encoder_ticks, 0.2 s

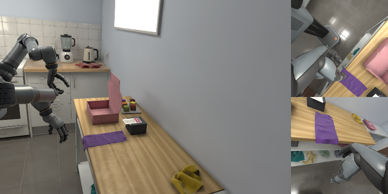R joints 104 58 -95 121 -105 77 -64, 437 -48 868, -10 14 -98, 89 -44 -15, 77, tips 17 2 125, 28 94 125, 6 97 125, -17 95 121. L joints 147 78 -108 132 127 -78 -111, 450 131 1087, 74 -1 -68, 67 -3 74, 34, tips 17 -21 124, 26 -71 125, 6 -72 125, -15 -72 121. Torso joints 538. Base. Camera 672 -1138 1478, 21 92 -32, 98 -19 9
3226,2711,968,3430,852,2924,1316,77,17,2,125,28,94,125,6,97,125,-17,95,121,3720,2940,818,3546,3495,1159,787,34,17,-21,124,26,-71,125,6,-72,125,-15,-72,121,538,0,0,2048

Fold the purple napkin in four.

3216,2720,969,3399,885,2946,1357,76,17,2,124,28,93,125,6,95,125,-17,92,121,3713,2938,815,3560,3474,1180,801,34,17,-21,124,26,-72,125,6,-73,125,-15,-73,121,538,0,0,2048
